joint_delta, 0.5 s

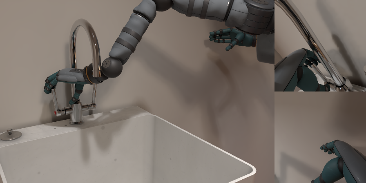R joints -4 43 -14 140 40 -24 63, 385 -33 1112, 24 92 -31, 90 -9 42, 96, tips 15 -12 123, 21 106 124, 4 106 125, -13 107 122, -28 104 102. L joints 111 44 142 78 154 49 42, 427 646 970, 46 27 -85, -60 -61 -52, 62, tips 14 -8 124, 21 -86 126, 4 -86 125, -12 -87 122, -28 -88 110. Torso joints 787. Camera -514 936 1255, 82 -51 -28, -53 -85 0

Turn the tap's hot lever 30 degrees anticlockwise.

R497501501502500501500500 L537478464557517478500501t500500500i500500500m500501499r500500500l500500500
